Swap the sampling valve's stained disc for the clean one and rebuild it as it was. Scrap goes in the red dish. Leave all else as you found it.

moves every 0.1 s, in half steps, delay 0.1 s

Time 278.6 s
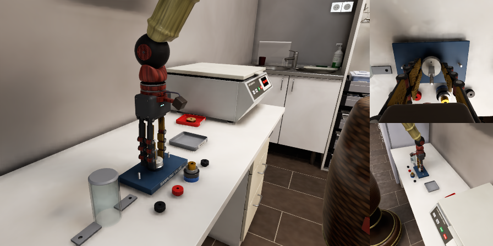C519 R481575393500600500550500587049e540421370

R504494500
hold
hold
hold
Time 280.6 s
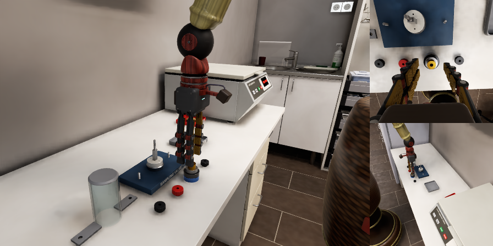C519 R506570388500600500551500586056e554408368

hold
R504502500
R502514500
R502532500
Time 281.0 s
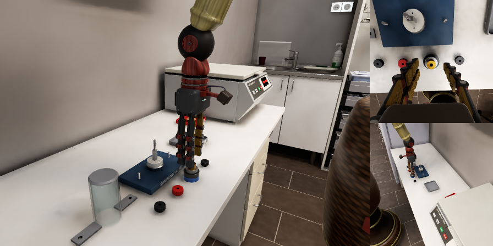C519 R507570388500600500551500586056e553409368

R500546500498500502482
R502552498
R502546500
R502526500
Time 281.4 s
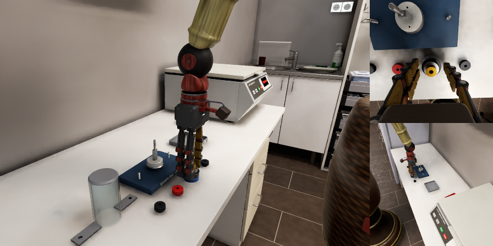C519 R506581388500600499551501586056e549415370

hold
hold
hold
hold
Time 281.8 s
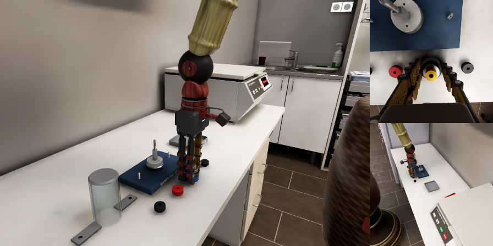C519 R507583388500600499551501586043e547418371

hold
R502468498500500500494
R500438500
R492414500
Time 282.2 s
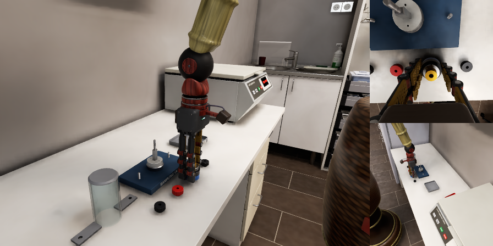C519 R506580388499600500551501586042e548417370

R486410503
R466412506
R449418511
R431428514
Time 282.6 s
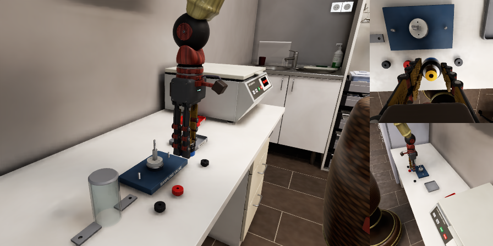C519 R501562389499600499550501586042e555406367

R423440517
R421462517502500500500
R427482515
R454504507
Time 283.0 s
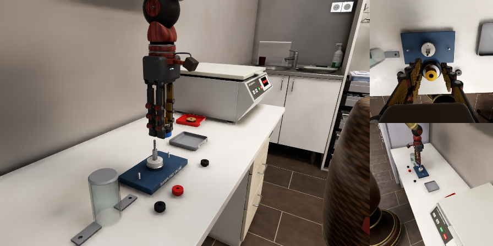C519 R485553392501600500550500586042e552405366

R484512503
R504508500
hold
R504494498
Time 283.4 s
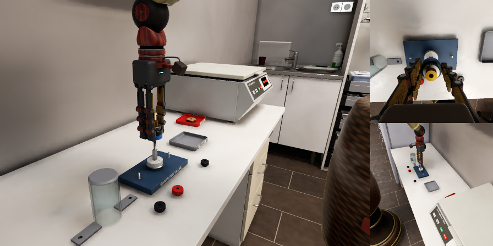C519 R481555393500600500550500586042e548408367

hold
hold
hold
R504498500
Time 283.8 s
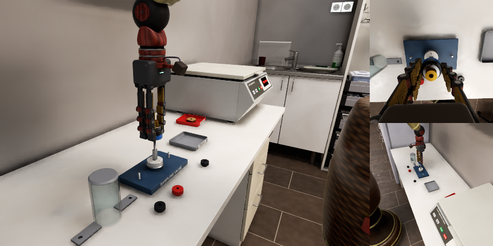C519 R481555393500600500550500586042e548408367

R504502500
R504514500
R502524500
R502530498
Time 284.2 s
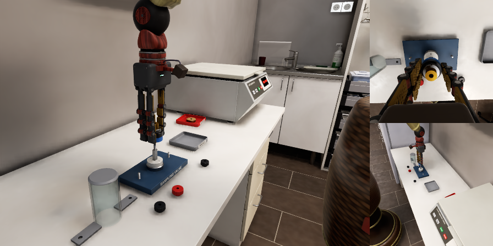C519 R481558393500600500550500586042e548409367

R502528498
R502526498
R504528500
R504528500
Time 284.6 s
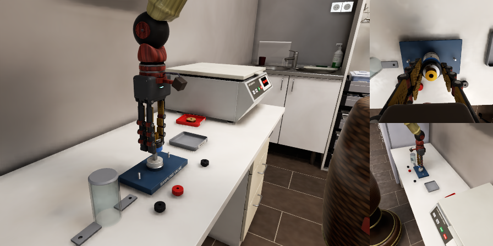C519 R481565393500600500550500586042e545414368

R502528500
R502524498
R502518498
R502506500
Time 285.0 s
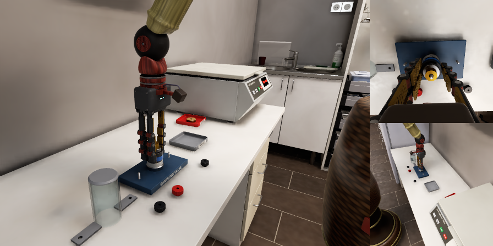C519 R481571393500600500551500586042e542418370

R504500500
hold
hold
R502498498500500500511
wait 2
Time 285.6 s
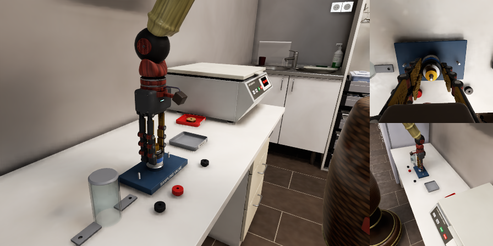C519 R481572393500600500551500586042e542419370

hold
R502496500
hold
hold
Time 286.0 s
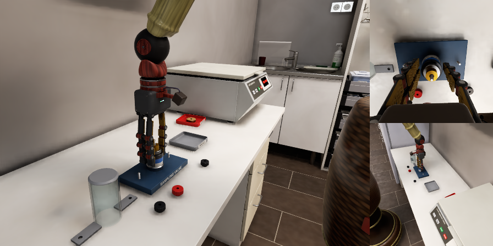C519 R481572393500600500551500586053e541419370

hold
R502478500
R502458498
R502444498
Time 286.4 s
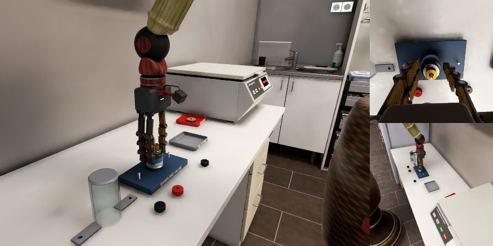C519 R481570393500600500551500586053e542418370

R506446498
R504446500
R504448498500492500489
R513460483500458500500
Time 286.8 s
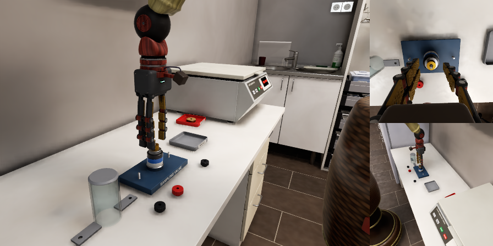C519 R481559393499600500550500587053e546411368

R524474466500420498500
R539494449500398498500
R546508437500394498500
R548526433500394500500
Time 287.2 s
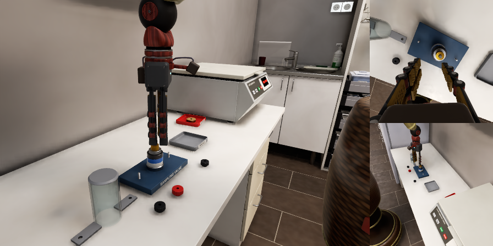C519 R487556385500600500495500600043e551406364

R544536437498394500500
R543550447498394498500
R533558458500394500500
R522560471500394500500
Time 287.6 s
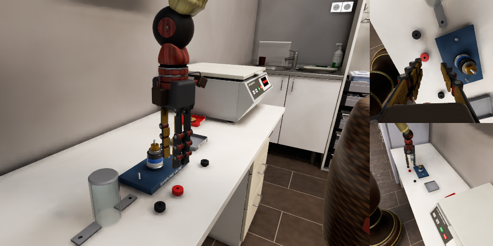C519 R495565373501600500427501568042e551406359

R513554483500402500500
R507540492500438500500
R504526498500476500500
R502510500
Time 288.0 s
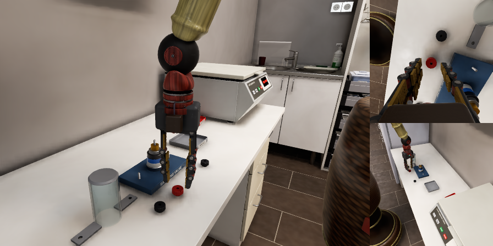C519 R497576370501600500402501518042e546413358

hold
hold
hold
R504504498498500502500
R504514496498500502479
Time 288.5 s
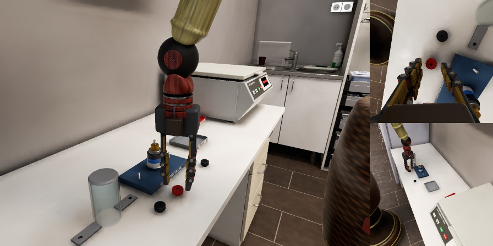C519 R497577370501600500402501518042e545414358

R504526496
R502530498
R502520500
hold
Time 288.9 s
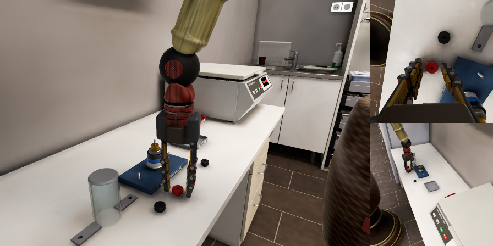C519 R498582370500600499402500518042e543418359

hold
hold
hold
hold
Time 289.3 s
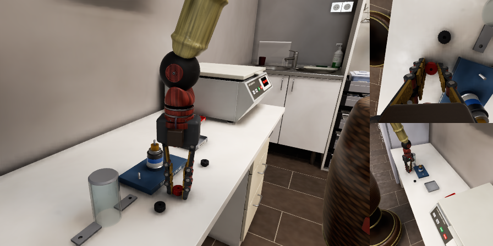C519 R498583370500600499402500518026e542419359

R502492498
R502482500500494500500
R498454504500468500500
R493426512500440500500
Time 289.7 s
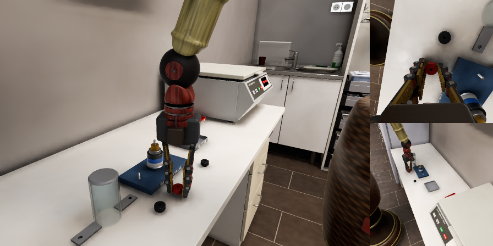C519 R498581370500600499401500514026e543418359

R480402529500424500500
R469396548500420500500
R454404567500420500500
R447420577502422498500
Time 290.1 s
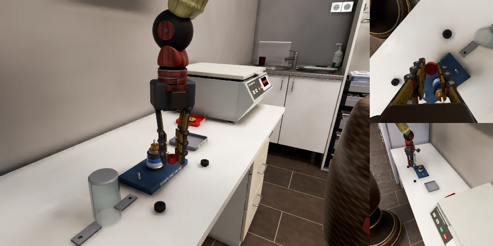C519 R492562377499600499408499461026e550407360

R445450578502422498500
R450474569502426500500
R473500542500452502500
R493510514
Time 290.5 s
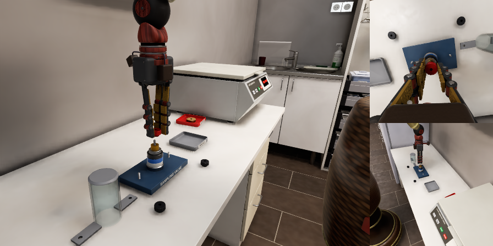C519 R481553392501600499441500419026e549407366

R504510498
hold
hold
hold
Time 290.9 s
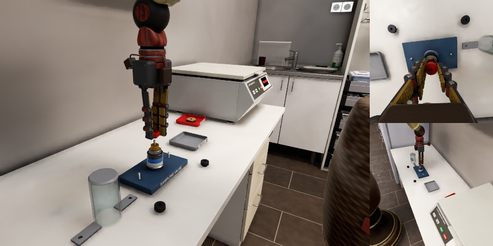C519 R481555393500600499443500418026e548409367

hold
hold
R504500500
R504502498502500500500
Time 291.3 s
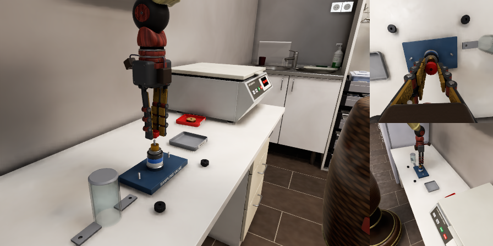C519 R481555393500600499443499418026e548409367

R504510498
R502514498
R502514500
R502510500
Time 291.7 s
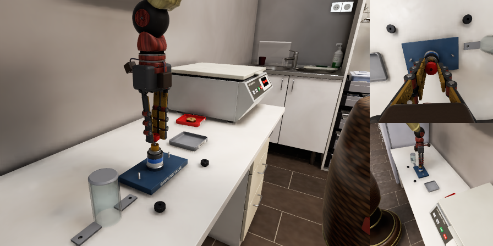C519 R481558393500600500443500418026e547410367

R504504500
hold
hold
R502496500500548500500
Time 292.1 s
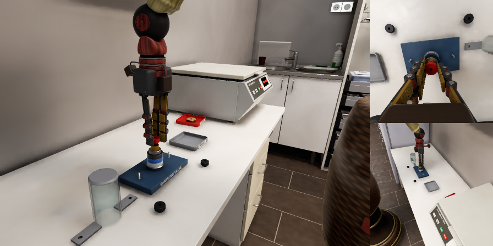C519 R481560393500600500443500418026e546411368

R502496500500598500500
R502496500500622502500
R502496500500624502500
R502496500500624502500
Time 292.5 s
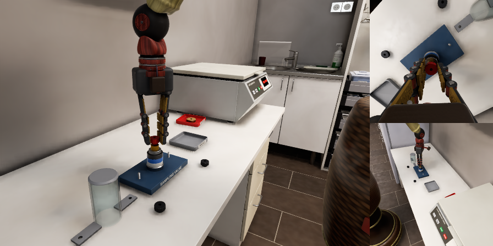C519 R481560393500600500404500471026e546411368

R502496500500624502500
R502496500500624502500
R502496500500624502500
R504496500500624502500
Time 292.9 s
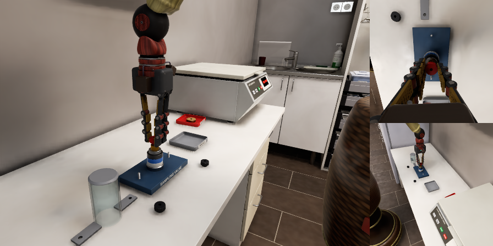C519 R481560393500600500417500556026e546411368

R504496500500624502500
R504496500500624500500
R504496498500624500500
R504498498500624500500
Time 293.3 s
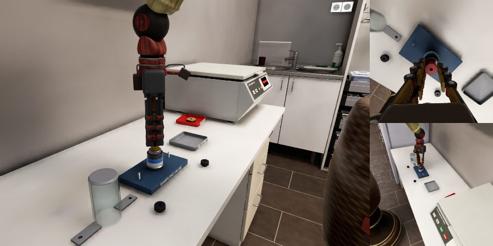C519 R481560393500600500492500600026e546411368

R504498498500624502500
R504498498500624502500
R504498498500624500500
R502498498500624500500
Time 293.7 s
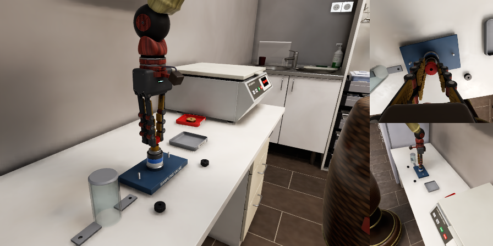C519 R481560393500600500573500568026e546411368

R502498498500622500500
R502498498500622502500
R502498498500624502500
R502498498500624502500
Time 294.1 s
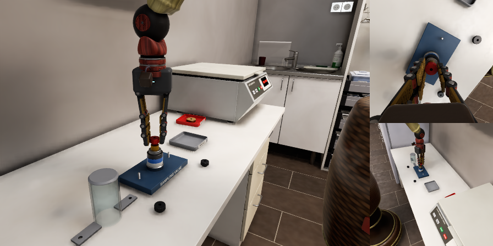C519 R481560393500600500599500487026e546412368

R502498498500624502500
R502498498500624502500
R502498498500624502510
R502498498500624502508
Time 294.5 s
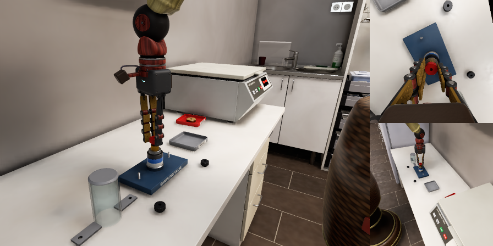C519 R481560393500600500551500414026e546412368

R500498498500616502500
R500498498500574500500
R502498500500530500500
hold
